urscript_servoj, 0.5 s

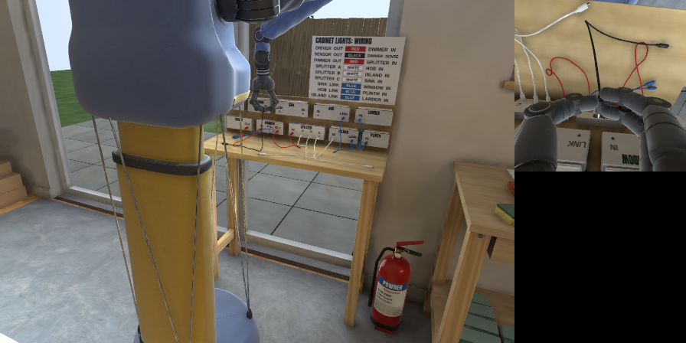R joints 105 21 -124 117 -60 -5 93, 645 -53 1027, 9 -3 -100, 1 100 -2, 2, tips 0 -14 159, 15 8 161, -15 12 161. Torso joints 882. Camera -964 -661 1377, 86 34 -37, 38 -93 1
servoj([1.8314, 0.3623, -2.1644, 2.0446, -1.0508, -0.0900, 1.6187])
rq_move(252)
set_thumb([0.000, -0.014, 0.159])
set_index([0.015, 0.008, 0.161])
set_middle([-0.015, 0.012, 0.161])
set_torso([0.882])

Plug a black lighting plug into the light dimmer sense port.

servoj([1.7104, 0.3164, -2.1980, 1.8492, -0.9921, -0.1264, 1.4930])
rq_move(255)
set_thumb([0.000, 0.001, 0.149])
set_index([0.015, -0.003, 0.154])
set_middle([-0.015, -0.002, 0.153])
set_torso([0.883])
